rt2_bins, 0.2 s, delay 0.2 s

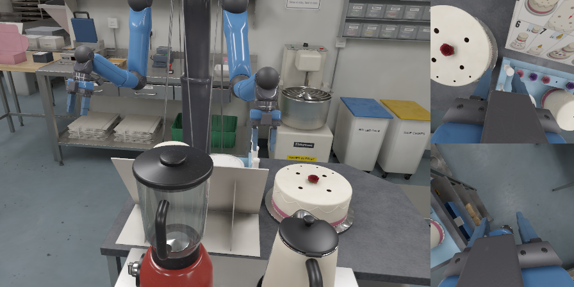R 476 -341 210, 35 -7 -93, -21 -98 0, 61. L 598 418 210, 29 6 -96, 18 -98 -1, 46. Base. Camera 1578 451 696, -88 -18 -44, -21 98 3

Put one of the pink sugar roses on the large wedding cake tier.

0 128 128 128 128 128 128 89 128 105 109 128 124 134 130 128 128 128
